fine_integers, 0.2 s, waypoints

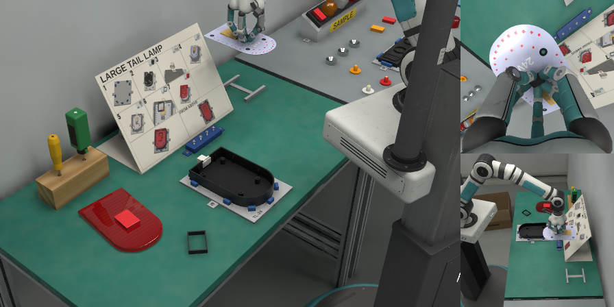R 629 114 298, 0 0 -100, 95 30 0, 13, tips 0 -15 146, 17 -6 146, 7 12 145, -7 13 145, -18 -5 146. Base. Camera -697 1049 1140, 65 -44 -62, -55 -84 2
62917,11389,29755,18584,25322,10,1291,0,-1470,14570,1736,-574,14632,684,1248,14512,-701,1261,14484,-1786,-548,14618,0,0,0

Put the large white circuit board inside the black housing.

57840,15119,29755,18588,25411,-5,1300,0,1034,12765,-1761,446,11834,-120,-1751,12410,102,-1639,12483,1715,646,11822,-12,0,0
